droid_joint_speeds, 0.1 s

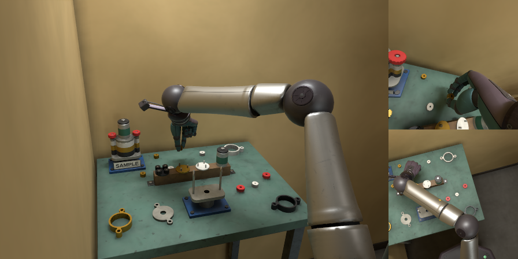R joints 20 47 52 70 -73 67 79, 702 24 85, 1 0 -100, 79 -61 1, 9, tips 15 34 124, 24 57 125, 6 58 125, -10 41 58, -21 40 53. Torso joints 554. Base. Camera -135 406 585, 80 -42 -43, -45 -89 2

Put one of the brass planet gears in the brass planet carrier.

[0.46, -0.24, 0.24, 0.63, 0.06, -0.49, -0.24, 1.00, 0.000, 0.000, 0.000, 0.000, 0.000, 0.000, 0.000, 0.000, 0.000, -0.009, 0.006, -0.013, 0.000, 0.000, 0.000, 0.004, 0.000, 0.000, 0.00]
